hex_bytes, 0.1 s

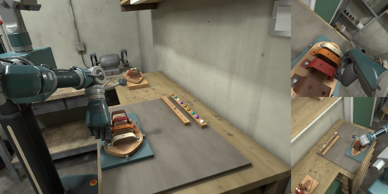R -160 374 490, 1 100 -1, 25 -1 -97, 2, tips 18 34 106, 19 57 107, 6 45 63, -10 43 56, -22 42 51. Base. Camera 415, -3 41 91, 100 8 0

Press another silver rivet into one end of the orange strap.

7FF7FD7858057F77EFF1B8047F2801800800800800800800800800800800800800800800800
